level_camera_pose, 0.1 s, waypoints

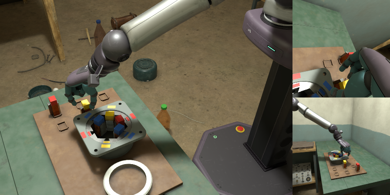R -186 615 675, -1 100 1, -97 -1 25, 24, tips 15 20 124, 15 74 126, 7 43 72, -10 41 62, -22 40 56. Camera 736, 0 66 75, 100 0 0
R453654419499600501403499525024t500500500i500500500m500500500r500500500l500500500

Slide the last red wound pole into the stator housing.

R446654425499600501400499505025i500499500m499501501r500500502l500500502
